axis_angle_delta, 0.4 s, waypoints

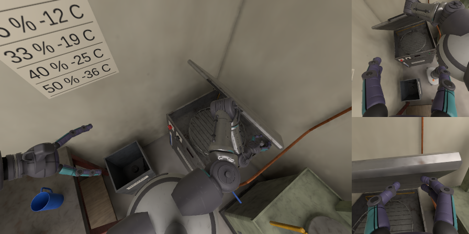R 20 -511 1332, -2 -99 -10, -100 2 -1, 32, tips 0 -22 96, 8 21 96, -8 21 97. L 213 67 1645, 8 -73 -67, -93 19 -31, 83, tips 0 50 96, 8 -49 97, -8 -49 97. Camera 38 -36 1933, 44 -28 -85, -54 -84 0

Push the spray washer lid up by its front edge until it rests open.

right position: 0.1 -7.9 7.5; rotation: -1.00 0.09 -0.02 5.6; gripper: 3.2; thumb: 0.0 0.0 0.0; index: 0.0 -0.1 0.1; middle: 0.0 0.0 0.0
left position: 0.0 -0.1 0.0
